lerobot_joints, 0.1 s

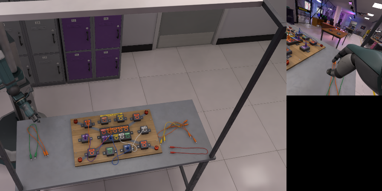R joints -95 31 128 -32 31, -18 535 160, -34 29 -89, 34 93 17, 16, tips 15 25 124, 15 68 125, 7 43 74. Torso joints 744. Base. Camera 358 1727 1846, -48 -42 -77, -74 66 10
{"j1.pos": -95.1, "j2.pos": 31.0, "j3.pos": 128.3, "j4.pos": -31.6, "j5.pos": 31.5, "grip.pos": 17, "thumb_x.pos": 14.8, "thumb_y.pos": 24.8, "thumb_z.pos": 124.4, "index_x.pos": 15.2, "index_y.pos": 68.5, "index_z.pos": 125.4, "middle_x.pos": 6.7, "middle_y.pos": 43.3, "middle_z.pos": 74.2, "t1.pos": 743.7, "forward.pos": 0.0, "left.pos": 0.0, "turn_left.pos": 0.0}

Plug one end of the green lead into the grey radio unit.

{"j1.pos": -95.1, "j2.pos": 31.2, "j3.pos": 128.1, "j4.pos": -31.7, "j5.pos": 30.8, "grip.pos": 17, "thumb_x.pos": 14.9, "thumb_y.pos": 24.3, "thumb_z.pos": 124.4, "index_x.pos": 15.1, "index_y.pos": 68.6, "index_z.pos": 125.4, "middle_x.pos": 6.6, "middle_y.pos": 43.3, "middle_z.pos": 73.6, "t1.pos": 743.7, "forward.pos": 0.0, "left.pos": 0.0, "turn_left.pos": 0.0}
